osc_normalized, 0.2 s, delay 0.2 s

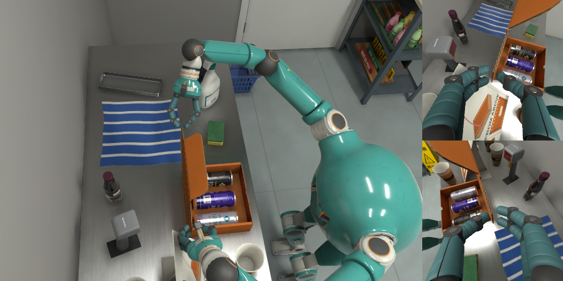R 621 -230 260, 21 69 -69, 96 -28 0, 12, tips 0 -14 145, 12 15 146, -12 14 146. L 626 125 250, 18 -69 -70, -97 -26 1, 12, tips 0 15 145, 12 -13 147, -12 -14 146. Base. Camera 698 478 1307, -13 -51 -85, -99 13 7

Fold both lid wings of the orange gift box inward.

[-0.001, 0.034, -0.032, 0.009, 0.008, -0.014, 1.00, 0.000, 0.020, 0.000, 0.000, -0.015, 0.000, 0.000, -0.015, 0.000, -0.006, -0.032, -0.029, 0.000, 0.000, 0.000, 1.00, 0.000, -0.016, 0.000, 0.000, 0.025, 0.000, 0.000, 0.017, 0.001, 0.000, 0.000, 0.000]
